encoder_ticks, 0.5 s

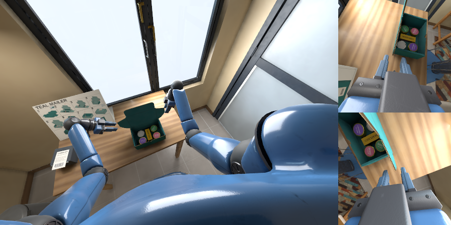R joints 1 26 88 19 -111 -75, 585 -156 184, 3 31 -95, 99 -14 -1, 35. L joints 20 22 83 46 -109 -87, 557 225 173, 9 -69 -71, -99 -14 1, 34. Torso joints 687. Base. Camera 99 -21 862, 54 -18 -82, -30 -95 0
2061,2344,3049,2270,782,1193,35,2272,2294,2996,2575,808,1059,34,687,0,0,2048

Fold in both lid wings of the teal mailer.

2068,2380,3007,2298,758,1077,35,2270,2322,2955,2582,797,1017,34,687,0,0,2048
